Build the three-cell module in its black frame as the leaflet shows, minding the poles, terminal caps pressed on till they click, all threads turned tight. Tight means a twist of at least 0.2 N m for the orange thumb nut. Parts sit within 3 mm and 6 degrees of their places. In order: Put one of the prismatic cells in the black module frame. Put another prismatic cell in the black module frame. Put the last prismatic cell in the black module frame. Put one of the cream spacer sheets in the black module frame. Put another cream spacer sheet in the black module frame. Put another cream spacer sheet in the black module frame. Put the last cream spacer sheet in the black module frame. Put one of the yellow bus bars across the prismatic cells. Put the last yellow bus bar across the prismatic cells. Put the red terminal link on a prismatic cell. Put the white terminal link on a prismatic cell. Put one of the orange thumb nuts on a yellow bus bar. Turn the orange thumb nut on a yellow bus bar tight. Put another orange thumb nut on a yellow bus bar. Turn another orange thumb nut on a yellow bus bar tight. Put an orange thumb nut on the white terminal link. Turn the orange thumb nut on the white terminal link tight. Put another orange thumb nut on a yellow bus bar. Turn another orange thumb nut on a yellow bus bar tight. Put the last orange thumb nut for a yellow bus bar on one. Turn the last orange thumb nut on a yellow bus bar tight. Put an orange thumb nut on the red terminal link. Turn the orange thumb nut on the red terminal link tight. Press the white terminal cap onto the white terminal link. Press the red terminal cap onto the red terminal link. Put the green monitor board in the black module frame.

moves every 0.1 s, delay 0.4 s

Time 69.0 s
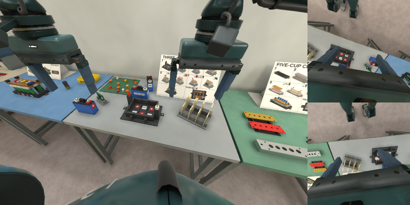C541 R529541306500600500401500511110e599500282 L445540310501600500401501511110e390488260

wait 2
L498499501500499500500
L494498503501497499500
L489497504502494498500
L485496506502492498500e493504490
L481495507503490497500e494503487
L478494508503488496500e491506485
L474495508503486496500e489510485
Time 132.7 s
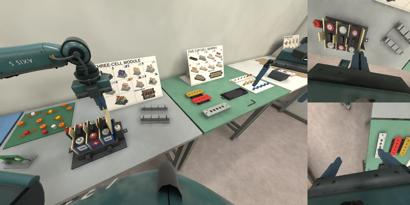C541 R609551324500600500438501579110e629520256 L450575327500600500592500539003e385522287

L500522500
L500522500
L500522500
L500521500
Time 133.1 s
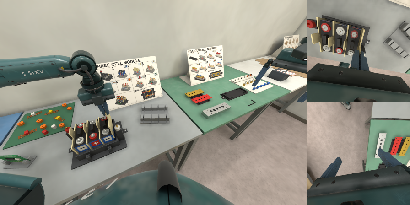C541 R609551324500600500438501579110e629520256 L450583327499600499592501539003e386525289

L500513500
hold
hold
hold
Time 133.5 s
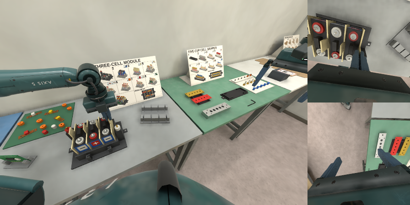C541 R609551324500600500438501579110e629520256 L450593327499600499592501539003e386529289

L500502500500500500511
hold
hold
hold
L497491500e499494497
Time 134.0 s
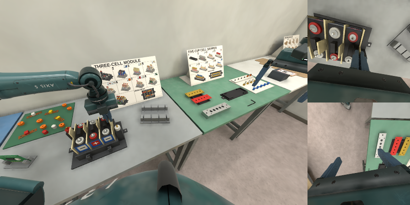C541 R609551324500600500438501579110e629520256 L450595327499600499592501539003e386530290

L493476502500501500500e496490493
L479473506500505500513e491492486
L459484512500510500500
L444495515500513500500
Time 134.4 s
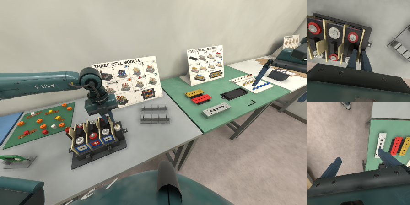C541 R609551324500600500438501579110e629520256 L450595327499600499592501539014e386530290

L438499517501515500500
L439502517501515500500
L440505517501515500500
L439510517501514500500
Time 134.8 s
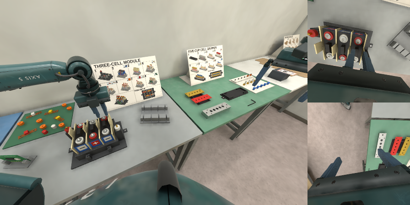C541 R609551324500600500438500579110e629519256 L441586330499600499595501533027e381528284

L441516516500514501500
L442521515500514501500
L442523516500514501500e500502499
L442524516501514501500e502500505
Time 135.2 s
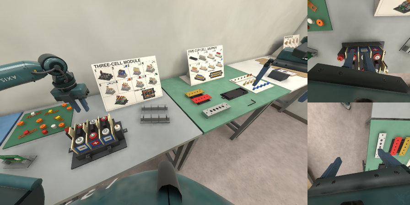C541 R609551324500600500438500579110e629519256 L415587337501600500599499512027e375532273

L443522516501514501500
L443524516501514501500
L443524516500514500500
L451524514500513501500
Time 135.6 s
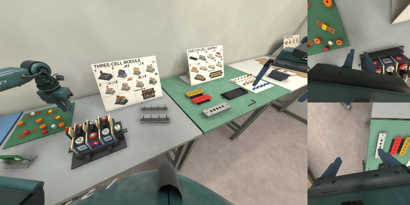C541 R609551324500600500438501579110e629519256 L391595344501600499600499492027e374535271

L464526511501509501500
L481521507501505501500
L493510504
hold
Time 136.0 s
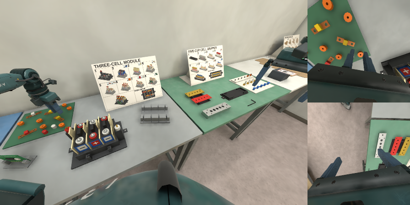C541 R609551324500600500438501579110e629519256 L367604350501600499596499472027e377536277

L501500501
hold
hold
L501508500500501500500
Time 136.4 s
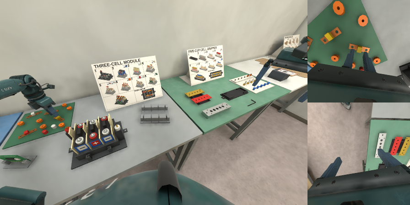C541 R609551324500600500438501579110e629519255 L357612353500600500593500464027e381540284

L502516500
L501518501500501500500
L500515501
L500509500
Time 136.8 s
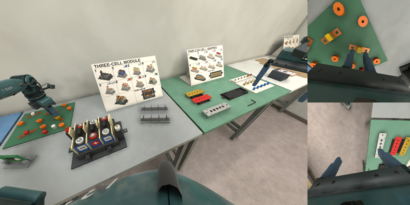C541 R609551324500600500438501579110e629519256 L357612354500600500593500464027e381540284

L500504500500500500473
hold
hold
hold
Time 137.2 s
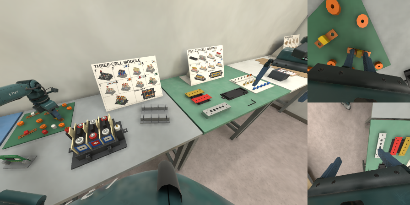C541 R609551324500600500438501579110e629519256 L357619354500600500593500462027e382543285

L501497499
L507486496500498500500
L515473491500495500500
L527466483500492500500
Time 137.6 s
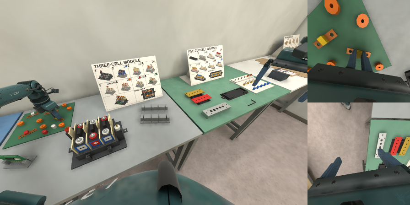C541 R609551324500600500438501579110e629519256 L357620354500600500593500462015e382544286

L537465477500489499500
L542466474500487499500
L543466474499487499500
L543466474499487499500
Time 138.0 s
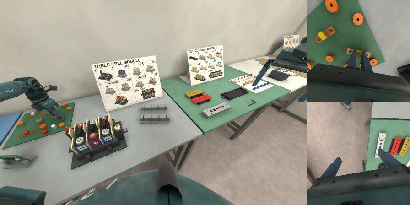C541 R609551324500600500438501579110e629519256 L361612351499600500594501467015e379540281

L543467474499487499500
L544469472499486499500
L546473471499486499500
L548482470499485499500
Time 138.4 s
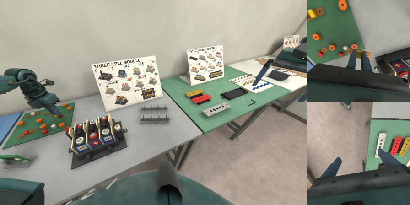C541 R609551324500600500438501579110e629519256 L378598340500600501599500484015e372537266

L550491470499484499500
L551497469499484499500
L551500469499485499500
L551501469499485499500
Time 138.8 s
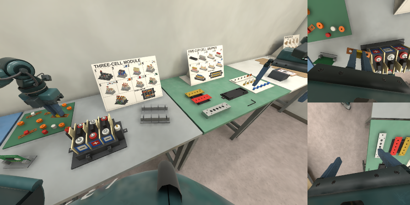C541 R609551324500600500438501579110e629519256 L397586329500600501600500504015e369537258

L548503471499486499500
Re500500500 L535511479499490499500e503494511
L521518487499494499500
L509514495499497499500
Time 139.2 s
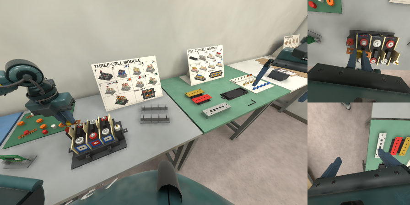C541 R609551324500600500438501579110e629519256 L418585316500600501596500526015e369537257

hold
hold
hold
L501505500
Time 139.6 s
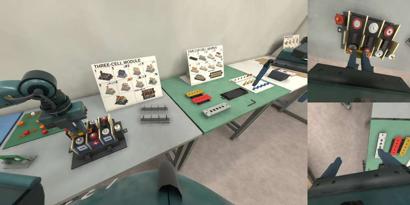C541 R609551324500600500438501579110e629520256 L430590308500600500592500539015e370536261

L502511499500501501500
L502514499
L501513500
hold
L500502500
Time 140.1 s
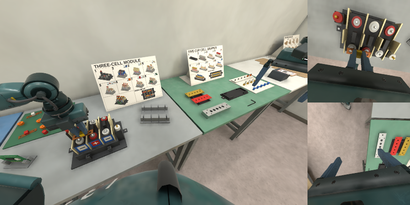C541 R609551324500600500438501579110e629520256 L430591308500600500592500539015e370536261

hold
hold
L500502500499500500510
L500502500499500500506
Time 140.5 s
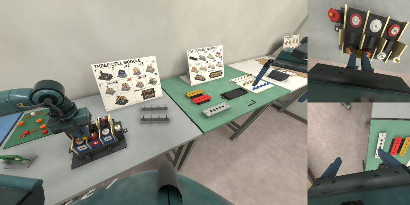C541 R609551324500600500438501579110e629520256 L431595307499600500592501538015e371536263

hold
hold
L500494500
L500482500
L500474500
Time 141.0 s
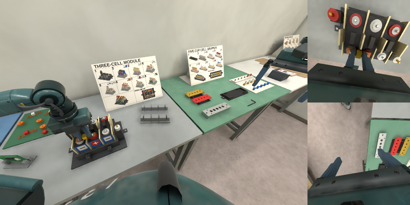C541 R609551324500600500438501579110e629520256 L431596307499600499592501538021e371536263

L500473500
L499480500
L500490500500500500500
hold
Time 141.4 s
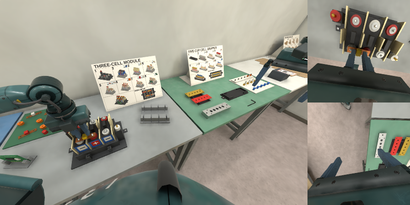C541 R609551324500600500438501579110e629520256 L431591307499600499592501538021e371536263

L500500500
hold
B500501499
B497505495
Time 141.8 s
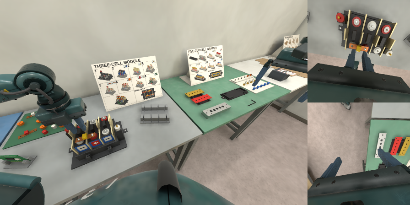C541 R609551324500600500438501579110e629520256 L431584307499600500592501538021e371535262

B493509489
B490515482
B487519476
B484524472
B481528467
B479531463
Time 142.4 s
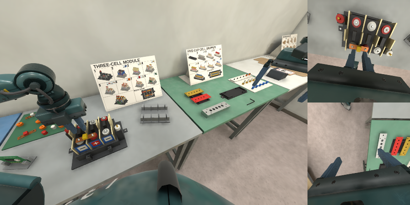C541 R609551324500600499438501579110e629520255 L431584307499600499592501538021e370535262

B477534459
B476537456
B475538454
B474539453
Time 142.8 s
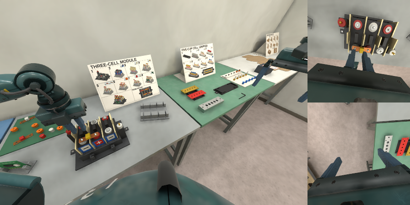C541 R609551324500600500438501579110e629520256 L431584307499600499592501538021e371535262

B474540453
B474540453
B475538455
B476536457
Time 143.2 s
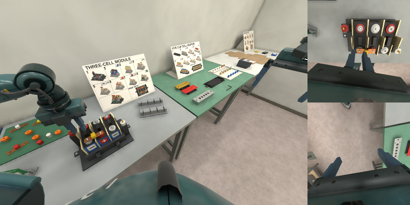C541 R609551324500600500438500579110e629520256 L431584307499600499592501538021e371535263

B478534459
B480531463
B482527467
B484523472
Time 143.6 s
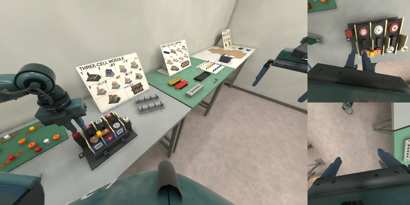C541 R609551324500600500438500579110e629520256 L431584307500600499592501538021e371535263

B487518478
B490514483
B494509489
B497504495
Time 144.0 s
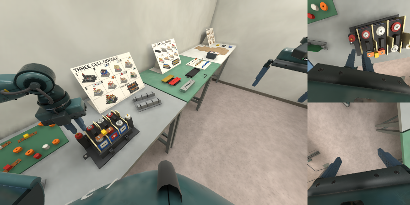C541 R609551324500600500438500579110e629520256 L431584307499600499592501538021e371535263

hold
hold
hold
hold
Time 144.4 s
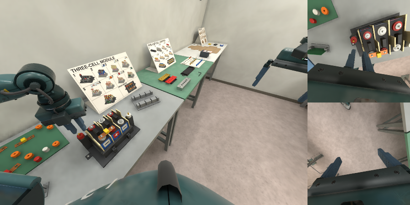C541 R609551324500600500438500579110e629520256 L431584307500600500592501538021e371535263

L482503502500497500506
L463505504500494500500
L447509505501491500500
L440513505501490500500
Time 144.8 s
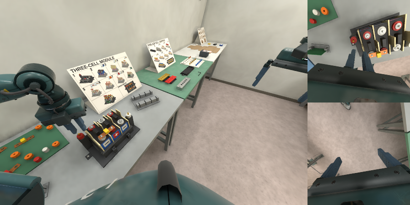C541 R609551324500600500438501579110e629520256 L431584307499600500592501538021e371535263

L438516505500490500500
L438517506500490500500
L438517507500490501500e500508479
L437517506500490501500e500506485
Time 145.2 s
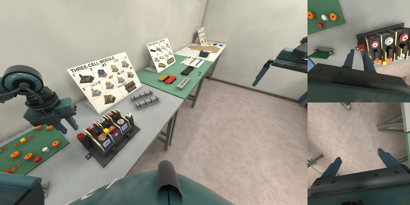C541 R609551324500600500438501579110e629520256 L418586309500600500589500545027e368539252

L438517506500490501500e501505492
L437518506500490501500
L438517507501490501500
L439518507500490501500
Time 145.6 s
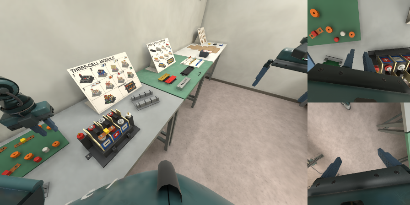C541 R609551324500600500438501579110e629520256 L392593312501600500582500558027e367543240

L438518507500489500500
L441518507501490500500
L452521506501492501500
L468521505501495502500
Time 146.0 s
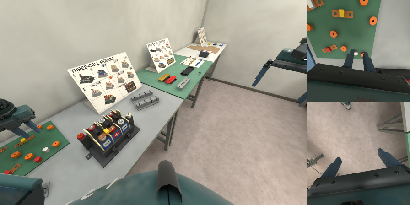C541 R609552324500600500438501579110e629520256 L366601314501600500572500569027e368544238

L485514503
L495505502
L500500501500500500500
hold
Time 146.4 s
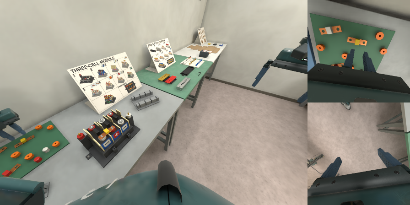C541 R609552324500600500438501579110e629520256 L342609316501600500562499579027e368541247

L500500501
hold
L500501500
L501508500
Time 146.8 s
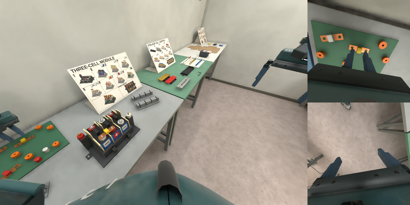C541 R609552324500600500438501579110e629520256 L338613317500600500560500580027e368541250

L502516500
L501519500500501500500
L500516500
L500509500
L501503500500500500473
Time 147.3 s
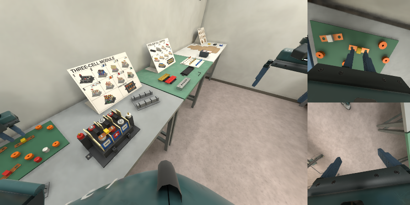C541 R609552324500600500438501579110e629520256 L338614317500600500560500580027e368541250

hold
hold
hold
L501498500
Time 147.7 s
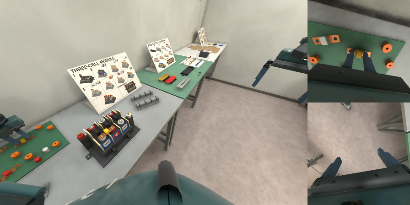C541 R609552324500600500438501579110e629520256 L339620317500600500561500579027e368541252

L510487502
L522477504
L537474507
L549477509e500503491
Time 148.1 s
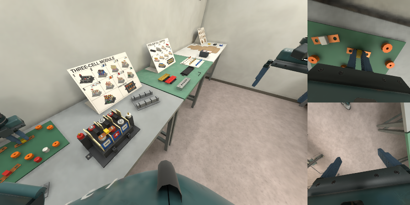C541 R609552324500600500438501579110e629520256 L339620317500600500561500579015e368541252

L556479512e500502496
L557480511e500500502
L557480511500499499500e501498508
L558480511
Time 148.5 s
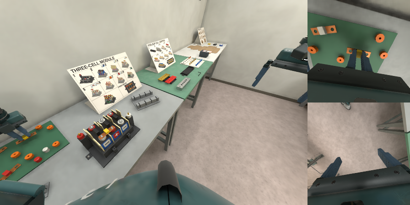C541 R609552324500600500438501579110e629520256 L348613319500600500561500579015e368541248

L557480511
L557480511
L557480511
L557480511
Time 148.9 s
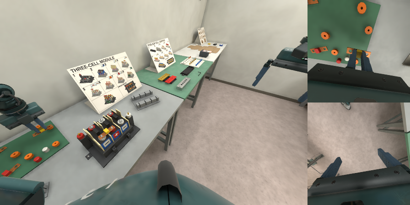C541 R609551324500600500438501579110e629520256 L371604323500600500561500580015e368541248

L558480511e509486532
L557481511e512483535
L558482511
L557486510
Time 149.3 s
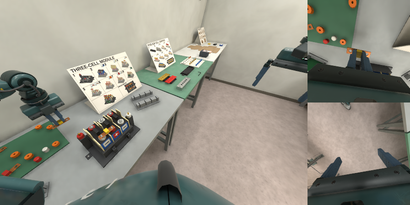C541 R609551324500600500438501579110e629520256 L395595327500600500560500580015e369538256

L557493510
L554500510500500499500
L538511508
L522518504e512498516
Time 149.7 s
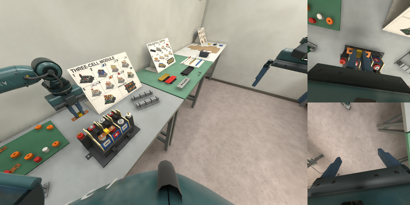C541 R609551324500600499438501579110e629520256 L419587332499600500560500580015e374532271

L508515501e505499506
Le501500501
hold
hold
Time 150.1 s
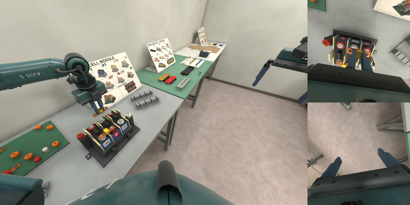C541 R609551324500600500438501579110e629520256 L440587335499600500560500580015e383528286

L499504500500499500500
L498509500
L499512500
L500511500
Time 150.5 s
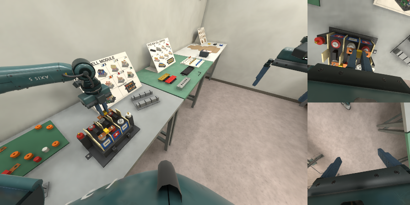C541 R609551324500600500438501579110e629519256 L442590336500600500560500580015e384528288

L500506500
hold
hold
L500501500500500500510
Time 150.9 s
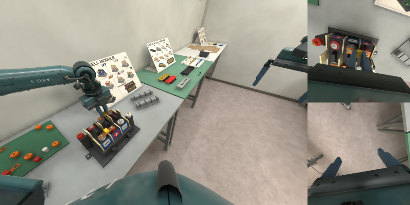C541 R609551324500600500438501579110e629519256 L442593336500600500559500581015e384529288

L500501500500500500506
hold
hold
L499492499
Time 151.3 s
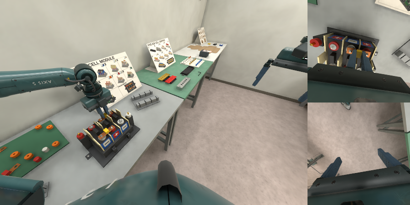C541 R609551324500600500438501579110e629519256 L442595336500600500559500581015e384530288

L496477498
L486472491500498500506
L469481480500496500500
L455492473500494500500
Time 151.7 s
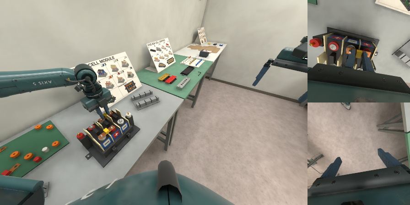C541 R609551324500600500438501579110e629519256 L442595336500600500559500581021e384530288

L449498469500493500500
L449502468499493500500
L450506468499494500500
L450510469500494501500
